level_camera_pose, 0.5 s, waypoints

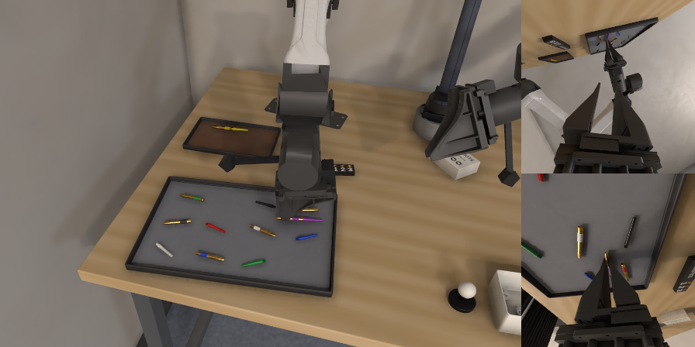R 40 579 572, 13 99 0, 7 -1 100, 5. L 294 462 600, -94 32 -8, -7 -43 -90, 26. Camera 1398, 0 64 77, 100 0 0
R510645393513599500507499600005 L573616400406532492493457410026

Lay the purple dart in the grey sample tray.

R510645393513599500507499600020 L573615400405531490497459409026
